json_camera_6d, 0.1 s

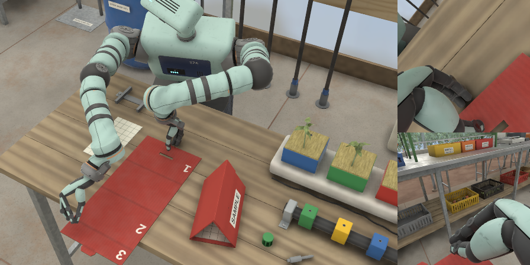R -323 224 1150, 7 99 -7, -100 7 -7, 0, tips 12 34 104, 18 40 105, 3 41 104. L -81 38 1380, -17 88 43, -46 32 -83, 30, tips 13 -18 104, 18 -60 105, 4 -60 105. Base. Camera 1027, 0 -70 -71
{"right": {"position": [-0.323, 0.224, 1.150], "rotation": [0.065, -0.078, -0.995, -0.995, 0.069, -0.070], "gripper": 0.000, "thumb": [0.012, 0.034, 0.104], "index": [0.018, 0.040, 0.105], "middle": [0.003, 0.041, 0.104]}, "left": {"position": [-0.081, 0.038, 1.380], "rotation": [0.872, 0.342, -0.349, -0.457, 0.319, -0.830], "gripper": 0.030, "thumb": [0.013, -0.018, 0.104], "index": [0.018, -0.060, 0.105], "middle": [0.004, -0.060, 0.105]}, "base": [0.000, 0.000, 0.000]}

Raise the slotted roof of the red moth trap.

{"right": {"position": [-0.323, 0.223, 1.149], "rotation": [0.065, -0.079, -0.995, -0.995, 0.069, -0.071], "gripper": 0.000, "thumb": [0.012, 0.038, 0.103], "index": [0.018, 0.041, 0.105], "middle": [0.003, 0.040, 0.104]}, "left": {"position": [-0.077, 0.021, 1.382], "rotation": [0.873, 0.341, -0.350, -0.451, 0.285, -0.846], "gripper": 0.031, "thumb": [0.013, -0.018, 0.104], "index": [0.018, -0.063, 0.106], "middle": [0.004, -0.061, 0.105]}, "base": [0.000, 0.000, 0.000]}
